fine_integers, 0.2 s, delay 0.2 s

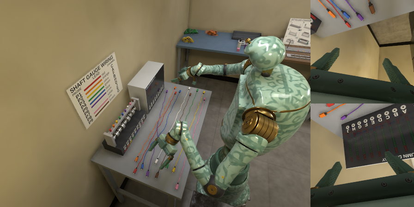R 529 -284 261, 80 -18 -56, 20 98 -3, 110. L 449 371 194, 45 55 -71, -77 64 1, 110. Base. Camera 249 783 1014, 30 -67 -68, -93 -36 -5
52907,-28391,26126,2011,21648,-1517,11000,44891,37121,19387,-10099,21766,4311,11000,0,0,0

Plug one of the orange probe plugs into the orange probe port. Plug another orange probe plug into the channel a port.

49194,-32955,22328,6602,22255,-2631,11000,44895,37097,19414,-10100,21763,4308,11000,1,-1,0
